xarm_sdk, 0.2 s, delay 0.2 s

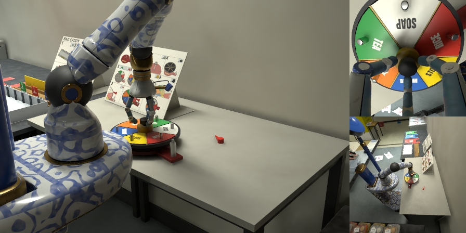R 425 143 93, 0 1 -100, -96 -29 0, 44, tips 0 -30 146, 26 15 147, -26 15 147. Base. Camera -428 -812 576, 68 64 -35, 68 -73 -2
arm.set_servo_cartesian([425.1, 142.9, 93.4, -180.0, 0.5, -72.9])
arm.set_gripper_position(263)
arm.move_thumb(0.0, -29.8, 146.3)
arm.move_index(25.9, 15.0, 146.5)
arm.move_middle(-26.0, 15.1, 146.8)
base.move(0.0, 0.0, 0.0)

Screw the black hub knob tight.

arm.set_servo_cartesian([426.2, 141.9, 92.1, -180.0, 0.5, -75.2])
arm.set_gripper_position(178)
arm.move_thumb(0.0, -23.2, 146.3)
arm.move_index(19.8, 10.9, 146.5)
arm.move_middle(-18.1, 10.4, 146.8)
base.move(0.1, 0.0, 0.0)
